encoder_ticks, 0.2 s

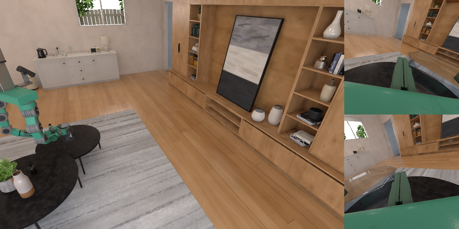R joints -42 -18 16 64 -102 -61 146, 460 -49 591, 100 -4 4, -4 -100 0, 0. L joints -33 -14 -5 82 -112 -53 148, 458 103 593, 100 4 4, 4 -100 0, 0. Torso joints 128. Base. Camera -931 -2137 2021, 79 35 -50, 40 -92 0
1573,1839,2235,2772,885,1353,3708,0,1671,1885,1994,2979,778,1448,3728,0,128,0,0,2048

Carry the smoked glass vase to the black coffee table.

1568,1851,2233,2765,861,1361,3714,0,1663,1898,1995,2970,764,1451,3732,0,128,0,0,2048
